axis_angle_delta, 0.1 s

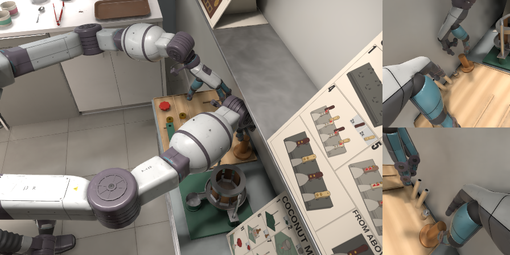R 1021 -34 142, 3 2 -100, 87 49 3, 28, tips 21 24 153, 22 92 155, 9 54 93. L 905 135 177, 0 0 -100, -91 42 0, 119, tips 22 16 150, 30 -132 152, 6 -133 153. Base. Camera 633 -705 1027, 16 63 -76, 98 -22 2

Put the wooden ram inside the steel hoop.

right position: 0.1 0.0 -0.1; rotation: 0.17 -0.97 -0.19 0.4; gripper: 2.8; thumb: 0.0 0.0 0.0; index: 0.0 -0.1 0.0; middle: 0.0 0.0 0.0
left position: 0.0 -0.1 0.0; thumb: 0.0 0.1 0.0; index: 0.0 0.0 0.0; middle: 0.0 0.0 0.0
base: 0.0 0.0 0.0
